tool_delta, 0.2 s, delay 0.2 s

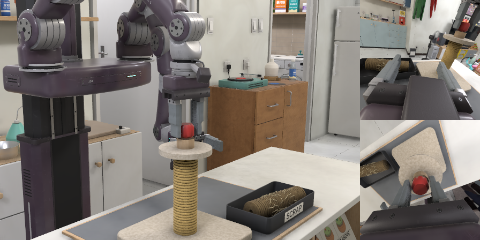R 15 234 1014, 1 100 1, -83 1 -55, 45. L 65 333 1225, 49 1 -87, -87 -1 -49, 90. Base. Camera 508, 0 20 98, 100 0 0

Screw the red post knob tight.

R500500500500500485500 L500500500 B500500500
